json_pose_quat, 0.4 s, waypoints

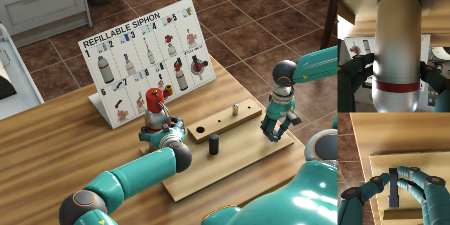R 289 -478 883, -1 0 -100, 34 94 0, 10, tips 0 -14 145, 12 14 146, -12 13 146. L 537 -232 959, 74 -51 -44, 56 83 -1, 64, tips 0 46 145, 12 -35 146, -12 -36 146. Base. Camera -118 390 1916, 50 -50 -71, -75 -66 -6
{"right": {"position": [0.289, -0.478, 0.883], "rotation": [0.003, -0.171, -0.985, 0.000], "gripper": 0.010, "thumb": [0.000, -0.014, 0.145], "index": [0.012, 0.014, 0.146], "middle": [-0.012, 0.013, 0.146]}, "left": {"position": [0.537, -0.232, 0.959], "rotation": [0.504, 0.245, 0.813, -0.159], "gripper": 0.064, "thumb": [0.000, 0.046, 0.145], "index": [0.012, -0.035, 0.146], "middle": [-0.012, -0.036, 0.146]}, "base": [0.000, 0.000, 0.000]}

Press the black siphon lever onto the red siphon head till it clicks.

{"right": {"position": [0.289, -0.478, 0.898], "rotation": [0.004, -0.171, -0.985, -0.001], "gripper": 0.000, "thumb": [0.000, 0.006, 0.135], "index": [0.012, -0.002, 0.139], "middle": [-0.012, -0.003, 0.140]}, "left": {"rotation": [0.503, 0.245, 0.813, -0.159], "gripper": 0.049, "thumb": [0.000, 0.007, 0.135], "index": [0.012, -0.006, 0.138], "middle": [-0.012, -0.006, 0.139]}}
